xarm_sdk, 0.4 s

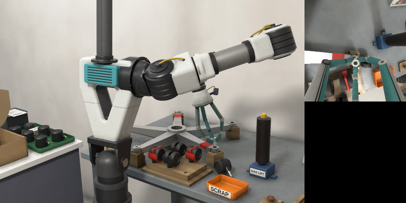R 341 -249 107, 5 -28 -96, -77 -62 14, 11, tips 0 -11 199, 11 6 199, -10 6 199. Base. Camera -1116 -920 727, 81 52 -28, 54 -84 -4
arm.set_servo_cartesian([341.3, -248.6, 106.5, 171.5, -14.2, -48.9])
arm.set_gripper_position(52)
arm.move_thumb(0.0, -10.9, 199.1)
arm.move_index(10.8, 5.8, 199.1)
arm.move_middle(-10.3, 6.3, 198.7)
base.move(0.0, 0.0, 0.0)

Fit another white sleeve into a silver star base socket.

arm.set_servo_cartesian([342.3, -248.6, 93.1, 170.5, -13.9, -49.2])
arm.set_gripper_position(0)
arm.move_thumb(0.0, -0.7, 196.0)
arm.move_index(-2.0, -2.9, 194.2)
arm.move_middle(1.7, -1.1, 193.9)
base.move(0.0, -0.3, 0.0)
